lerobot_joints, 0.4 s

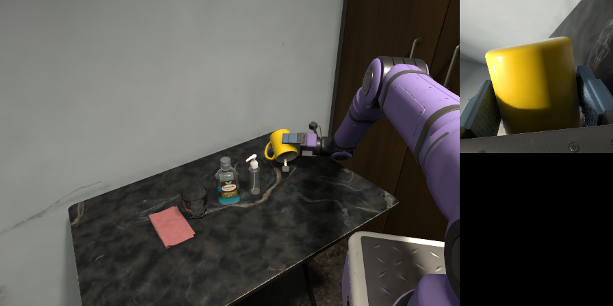R joints 86 87 6 60 88 83 -86, 516 -789 81, 100 4 -1, 1 -49 -87, 78. Camera 427 132 643, 26 -80 -54, -96 -26 -8
{"j1.pos": 85.7, "j2.pos": 86.9, "j3.pos": 6.5, "j4.pos": 59.7, "j5.pos": 88.3, "j6.pos": 83.0, "j7.pos": -85.9, "grip.pos": 83}

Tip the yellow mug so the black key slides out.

{"j1.pos": 85.9, "j2.pos": 86.7, "j3.pos": 6.8, "j4.pos": 60.3, "j5.pos": 88.0, "j6.pos": 83.8, "j7.pos": -90.5, "grip.pos": 72}
